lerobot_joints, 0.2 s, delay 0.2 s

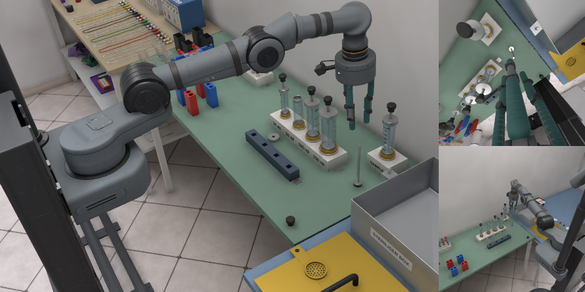R joints -10 23 77 17 -31 100 -42, 736 -103 235, 4 -1 -100, -4 -100 1, 39. Torso joints 903. Base. Camera -49 -982 1069, 31 73 -60, 87 -48 -13
{"j1.pos": -9.5, "j2.pos": 23.3, "j3.pos": 76.8, "j4.pos": 17.2, "j5.pos": -31.1, "j6.pos": 100.4, "j7.pos": -42.3, "grip.pos": 31, "t1.pos": 902.6, "forward.pos": 0.0, "left.pos": 0.0, "turn_left.pos": 0.0}

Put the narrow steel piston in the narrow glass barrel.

{"j1.pos": -8.0, "j2.pos": 24.2, "j3.pos": 83.0, "j4.pos": 15.9, "j5.pos": -26.3, "j6.pos": 94.2, "j7.pos": -29.4, "grip.pos": 31, "t1.pos": 902.9, "forward.pos": 0.0, "left.pos": 0.2, "turn_left.pos": 0.0}
